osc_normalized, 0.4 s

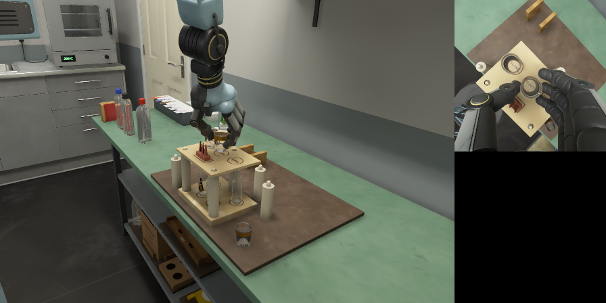R 499 -346 233, 40 11 -91, 37 -93 5, 34, tips 0 -29 176, 30 23 177, 0 29 179, -30 23 177. Base. Camera -187 -835 550, 76 51 -40, 57 -82 2

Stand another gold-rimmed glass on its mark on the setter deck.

[0.003, -0.008, -0.056, 0.000, 0.000, 0.000, 0.74, 0.000, 0.000, 0.000, 0.000, 0.000, 0.000, 0.000, 0.000, 0.000, 0.000, 0.000, 0.000, 0.000, 0.000, 0.000]
